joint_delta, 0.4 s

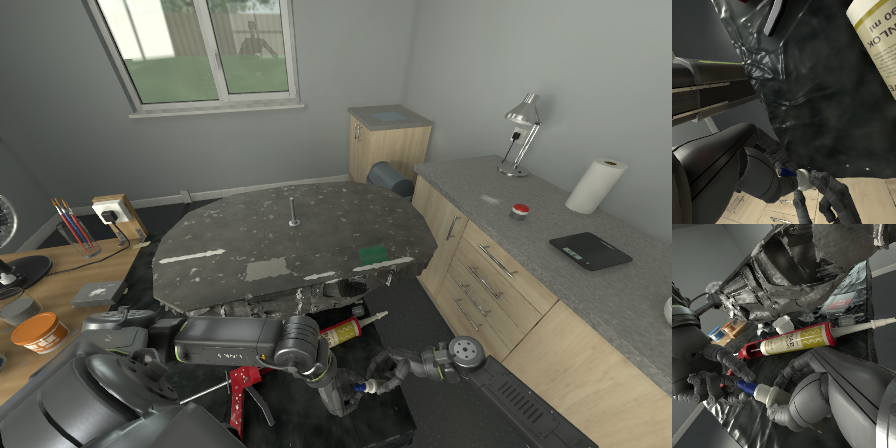R joints 44 18 -77 70 119 -59 -6, 360 80 987, -86 37 -35, 47 85 -25, 18, tips 13 23 104, 20 54 105, 6 54 105, -9 36 47, -18 35 43. L joints 10 57 -50 135 -129 61 41, 326 109 1010, 64 -56 -53, 68 10 72, 6, tips 12 -28 104, 20 -43 105, 6 -51 106, -9 -36 47, -18 -35 43. Torso joints 918. Camera 128 45 1600, 68 40 -62, 51 -86 0

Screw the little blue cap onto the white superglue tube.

R429547554574503592419485t501514496i498494499m499492497r500500500l500500500 L418531585413836318495518t500507500i500483500m500492499r500501505l500502504
